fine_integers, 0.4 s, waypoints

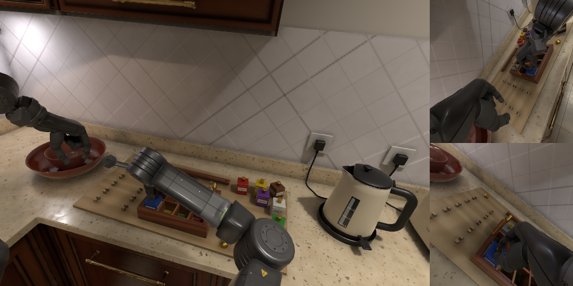R 506 65 95, 0 11 -99, 99 17 2, 3, tips 16 33 124, 17 57 126, 6 45 62, -10 43 56, -22 42 51. L 442 261 223, 0 0 -100, -87 50 0, 14, tips 15 -26 124, 15 -68 125, 7 -43 74, -10 -40 66, -22 -39 59. Base. Camera 46 -227 588, 85 20 -49, 28 -96 8
50589,6512,9527,-19769,-23509,-1257,266,1627,3345,12378,1702,5682,12587,632,4540,6246,-981,4314,5586,-2214,4195,5110,44243,26142,22317,15736,-27117,26,1423,1505,-2624,12431,1498,-6756,12547,667,-4337,7383,-975,-3993,6601,-2172,-3871,5912,0,0,0

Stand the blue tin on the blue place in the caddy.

50606,6522,8739,-19766,-23503,-1269,78,1792,4546,11996,1828,4532,12158,630,4544,6242,-989,4334,5566,-2154,4115,5074,44296,26176,22365,15738,-27116,33,1541,1505,-2588,12449,1490,-6727,12541,659,-4350,7319,-979,-3991,6587,-2125,-3875,5900,-64,9,0
